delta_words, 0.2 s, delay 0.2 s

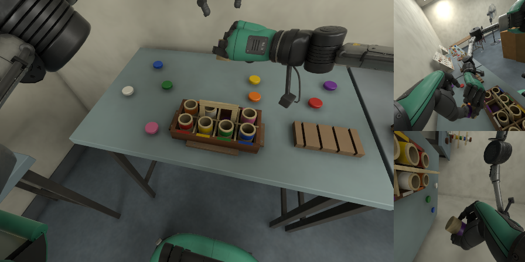R 64 257 442, -29 45 85, -95 -27 -18, 21, tips 15 21 124, 15 71 125, 7 45 63, -10 43 56, -22 42 51. L 45 152 438, 20 93 -30, -93 28 25, 34, tips 15 -13 124, 15 -81 125, 7 -44 74, -10 -40 66, -21 -39 59. Base. Camera 428, -4 81 58, 100 5 0

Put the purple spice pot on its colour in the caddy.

R up 21 near 10 tipaway 11 ccw 12 tipright 6 close 15t502514497i502486497m500500500r500500500l500500500 L right 0 tipaway 0 close 1t500500500i500500500m500500499l501500500 B500500500
